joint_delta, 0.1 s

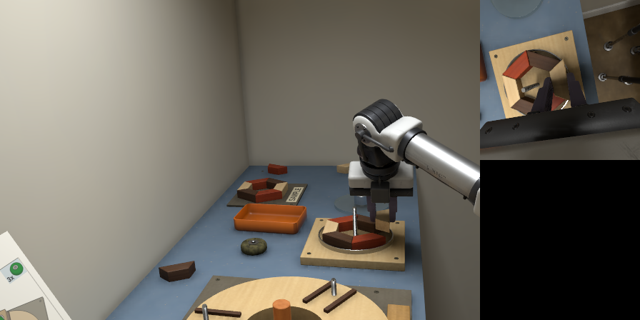R joints -108 81 71 127 66 94 47, 524 189 71, 14 -40 -91, -94 -34 1, 25. Torso joints 572. Camera 163 1063 467, 60 -75 -27, -79 -60 -9

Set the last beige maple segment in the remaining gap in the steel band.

R498492512501513496505491
